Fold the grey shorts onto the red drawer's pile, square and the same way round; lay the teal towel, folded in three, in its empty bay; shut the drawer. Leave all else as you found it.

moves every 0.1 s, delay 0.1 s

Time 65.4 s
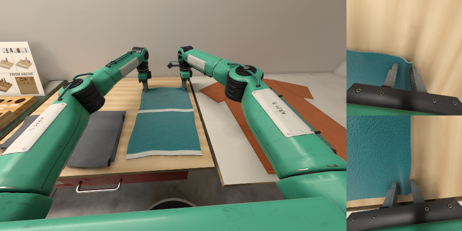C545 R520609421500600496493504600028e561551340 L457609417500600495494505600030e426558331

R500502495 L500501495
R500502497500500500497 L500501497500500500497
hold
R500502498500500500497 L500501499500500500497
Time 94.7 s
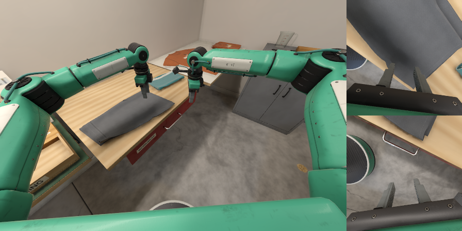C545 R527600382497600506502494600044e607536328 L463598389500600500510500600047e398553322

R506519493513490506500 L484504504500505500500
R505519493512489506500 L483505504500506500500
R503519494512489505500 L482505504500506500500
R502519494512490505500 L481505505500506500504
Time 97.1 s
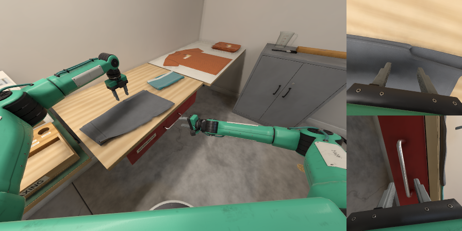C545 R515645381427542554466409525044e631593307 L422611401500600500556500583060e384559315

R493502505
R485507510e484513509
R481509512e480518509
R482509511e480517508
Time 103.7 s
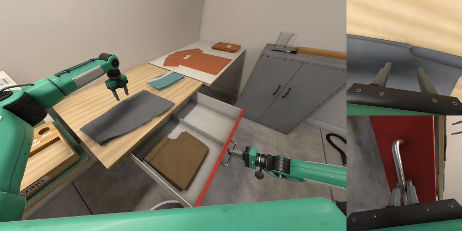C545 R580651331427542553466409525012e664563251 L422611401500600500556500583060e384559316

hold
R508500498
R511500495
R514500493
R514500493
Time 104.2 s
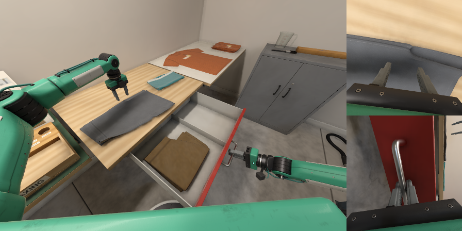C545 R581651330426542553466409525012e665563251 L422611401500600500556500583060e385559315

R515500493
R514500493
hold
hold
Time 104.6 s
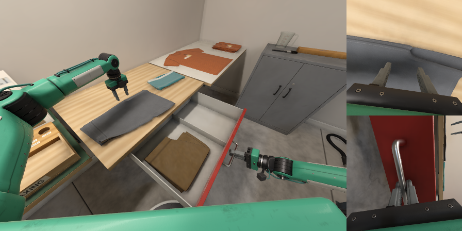C545 R582651329426542553466409525012e665562250 L422612401500600500556500583060e385559315

R508500497
R504500501500501499532
R503500501
hold
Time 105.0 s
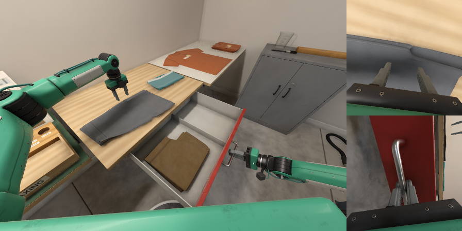C545 R581651330427542553466409525020e664563251 L422611401500600500556500583060e384559315

hold
hold
R498499500
R500498499
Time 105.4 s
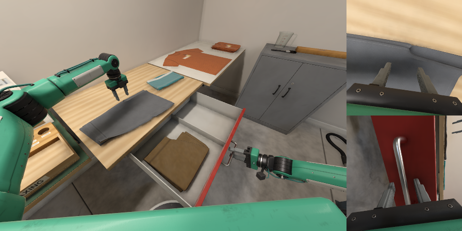C545 R581651330427542554466409525044e664563250 L422611401500600500556500583060e384559315

R506495495
R511492490
R514491487
R514490488499501500500
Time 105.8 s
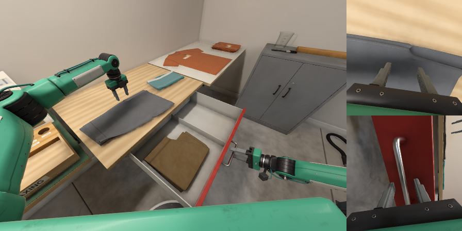C545 R584650329427542554466409525044e664560249 L422611401500600500556500583060e384559315

R511488494496505499500
R506485501492509499503
R504485504490511498500
R504485504489512498500
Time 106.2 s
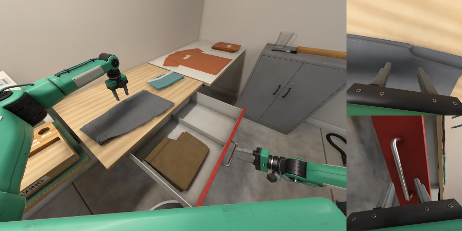C545 R589645327431546556467411533047e664552244 L422611401500600500556500583060e384559315

R504485503489512498500
R504485503489512498500
R503486503489512498500
R503486503490512498500
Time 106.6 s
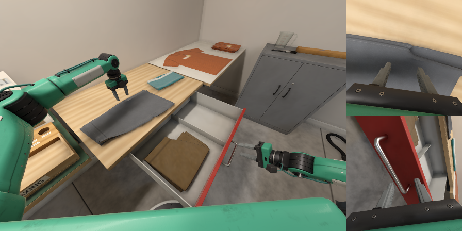C545 R591639329443557559472419552047e664546240 L422611401500600500556500583060e384559315

R503487503490512498500e498487502
R502486502490512498503e498485504
R501487501489511498500e498490504
R502487501489512498500e498493504
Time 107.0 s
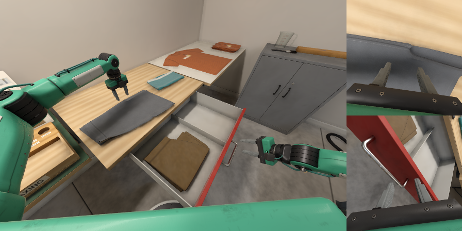C545 R592634330455568558481429568050e663540240 L422611401500600500556500583060e384559315

R501487501489512499500e499496504
R501487500490512498500
R500487500490511498500
R499488500490511498503
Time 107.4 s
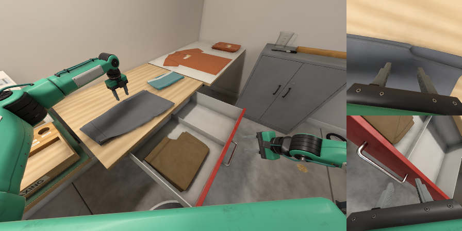C545 R593628331467578553492442581050e663537241 L422611401500600500556500583060e384559315

R496488502489512498500
R493488504490511498500
R495491502494507499500
R498496500
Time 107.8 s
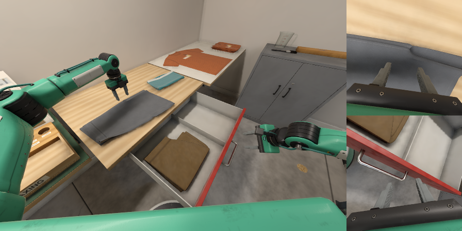C545 R592624332477586545505455589053e664543244 L422611401500600500556500583060e384559315

hold
hold
R492494505496505499500
R484488510491509498503
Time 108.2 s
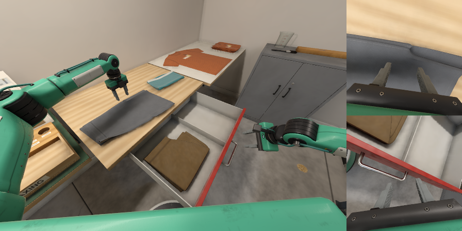C545 R591623332478587544507456590053e664544244 L422611401500600500556500583060e384559315

R479486514489512498500
R477486516489512498500
R474487517489512498500
R472487518489512498503
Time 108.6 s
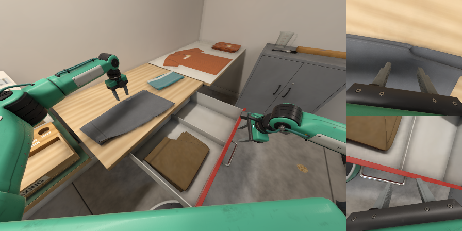C545 R584618338487593534520469593056e662570259 L422611401500600500556500583060e384559315

R471489518489512498500
R470491518490511497500
R470493518490511497500e464513557
R471495518491511498500e469496550
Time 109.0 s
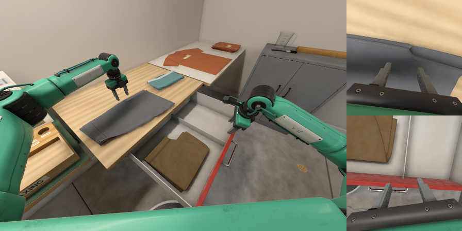C545 R572614346493598520536483592059e648591285 L422611401500600500556500583060e384559315

R472496517494507498500e477487540
R472498516497503499500e480484533
R470498516498502500500e481482530
R469498515499502500500e480481529
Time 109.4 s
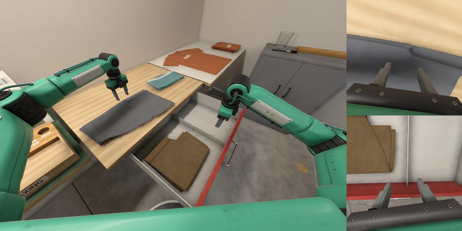C545 R560612353498599511545491589059e637587303 L422611401500600500556500583060e384559315

R466498514499502500500e476484529
R465498513e474485528
R463498512499501500500e473486527
R462498511499502500500e469492526
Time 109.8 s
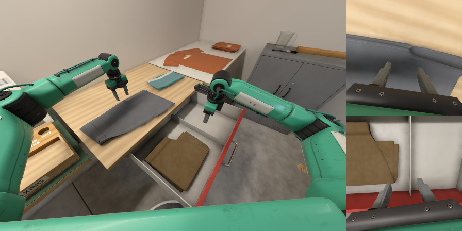C545 R546612360498600509548493588059e627580315 L422611401500600500556500583060e384559315

R460498510499502500500
R458499509499501500500e463495524
R457498508499501500500e464486523
R459498507499502500500
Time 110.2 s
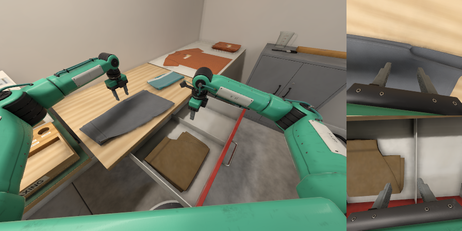C545 R529612364499600507550495587059e613577326 L422611401500600500556500583060e384559315

R474499504
hold
R501499499
hold
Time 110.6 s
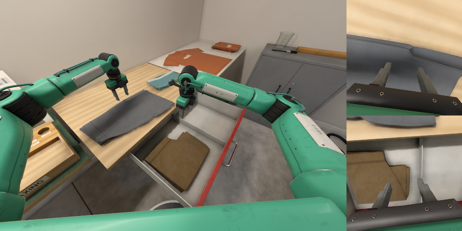C545 R518612367500600506551496586059e604574331 L422611401500600500556500583060e385559315

hold
hold
R481499502499500500500
R462499505499501500500
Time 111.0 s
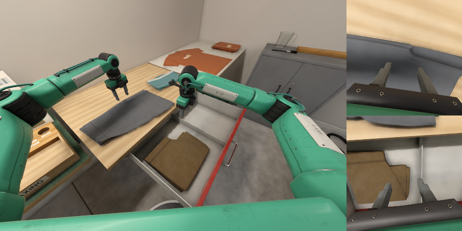C545 R518612367499600506551496586059e603574331 L422611401500600500556500583060e384559315

R450499506499502500500
R450498506499502500500
R450498505499502500500
R449498505499502500500
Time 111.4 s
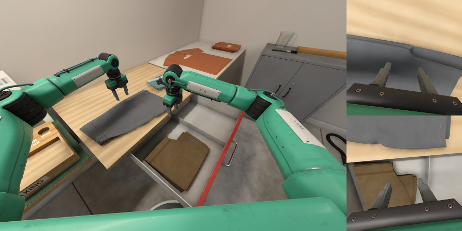C545 R500611369499600503553497585059e586573337 L422611401500600500556500583060e385559315

R448499505499501500500
R447499505499501500500
R446499505499502500500
R449499504
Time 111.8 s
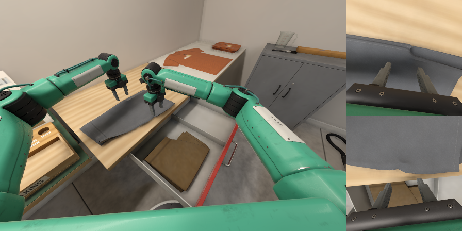C545 R477611372500600501555499584059e563571339 L422611400500600500556500583060e384559315

R468499502
R489499500
hold
hold
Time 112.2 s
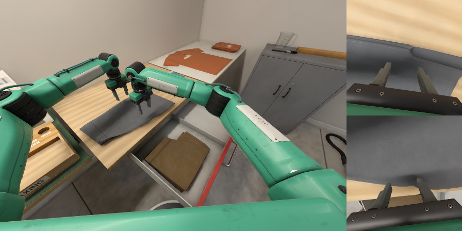C545 R463611373501600500556499583059e549569338 L422611401500600500556500583060e385559315

hold
hold
R500504499 L500504499
R500509500499500500503 L499510499
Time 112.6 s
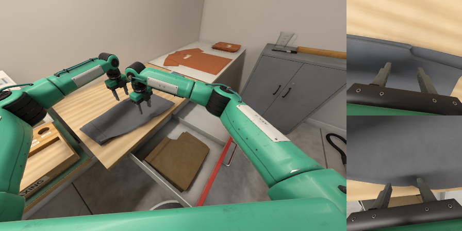C545 R463611373500600501556499583059e549569338 L422611400500600500556500583060e385559315

R500514500 L498515499
R500516499 L498517499500500500503
R500517499 L498518499
R500517499 L498518498
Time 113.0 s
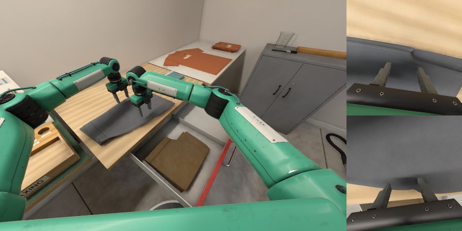C545 R463617373500600500556500583062e548572338 L421617400500600500556500583063e384562314

R500516499 L498516499e503506502
R500513499 L498512499
R500508499 L499508499
R501505498 L501505498500500500497
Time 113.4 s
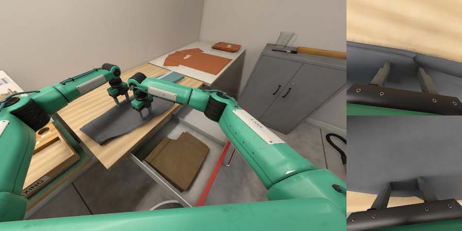C545 R462624373500600500556500583062e548575337 L420624400500600500556500583063e384565314

R501502499 L501503499
R501501499 L501501499
hold
hold
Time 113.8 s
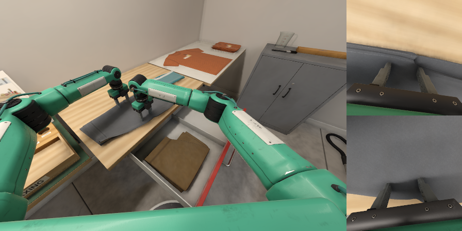C545 R462626373500600500556500583062e548576337 L420627400500600500556500583060e384566314

L501499499
L501499499500500500503
hold
L501499499500500500497
hold
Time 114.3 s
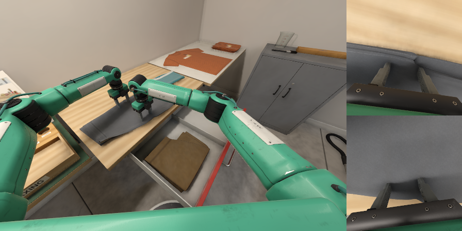C545 R462626373500600500556500583062e548576337 L420627400500600500556500583063e384566314

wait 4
R502500499
L501499499500500500503
hold
hold
hold
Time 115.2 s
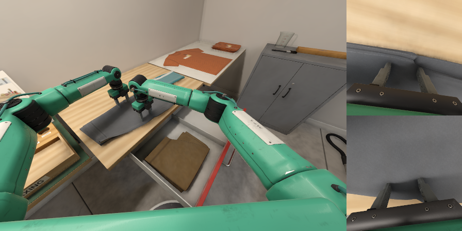C545 R462626373500600500556500583062e548576337 L420627400500600500556500583060e384566314

L501499499500500500503
L501499499500500500497
hold
hold
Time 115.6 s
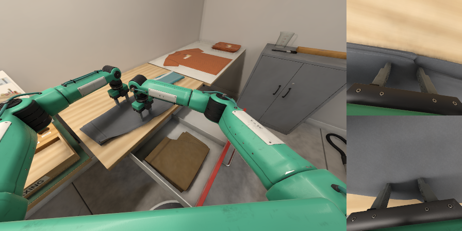C545 R462626373500600500556500583062e548576337 L420627400500600500556500583060e384566314

R501501499 L501501499
R501503499 L501502499
L501502499
L501501499500500501503
hold
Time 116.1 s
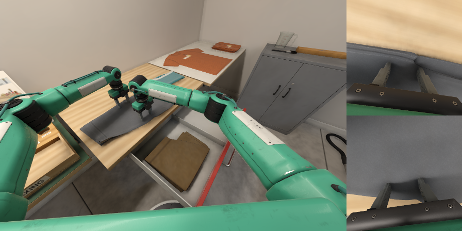C545 R462626373500600500556500583062e548576337 L420627401500600500556500583060e384566315

hold
L501501499500500500497
hold
hold
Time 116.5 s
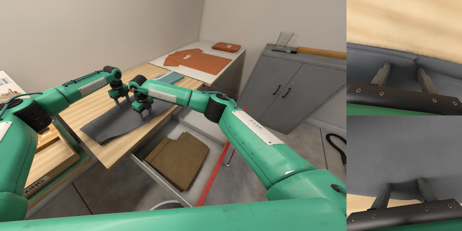C545 R462626373500600500556500583062e548576337 L420627401500600500556500583059e385566315

hold
hold
R501502499500500500493 L500501499500500500495
hold
hold
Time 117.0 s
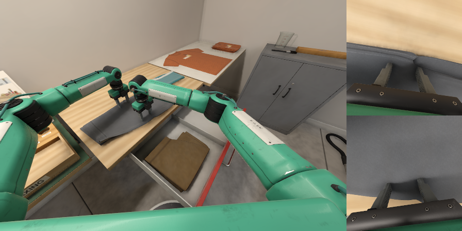C545 R462626373500600500556500583055e548576337 L420627401500600500556500583055e384566315

hold
R501502499500500500493 L501501499500500500493
hold
R501502499500500500493 L501501499500500500493
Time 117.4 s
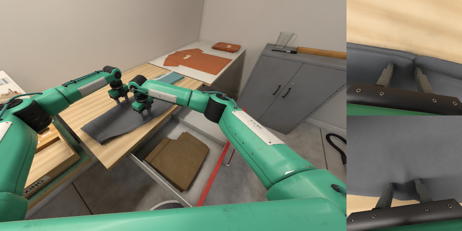C545 R462626373500600500556500583049e548576337 L420627401500600500556500583048e384566315

hold
R501502499500500500493 L500501500500500500493
hold
R501502499500500500497
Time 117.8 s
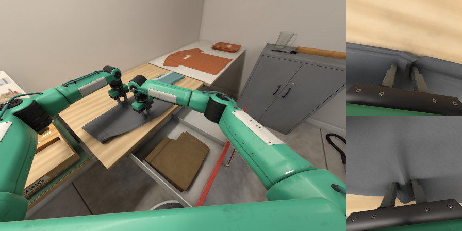C545 R462626373500600500556500583035e548576337 L420627401500600500556500583034e384566315

hold
hold
L501501499
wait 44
R501502499500500500495 L500501499500500500493
hold
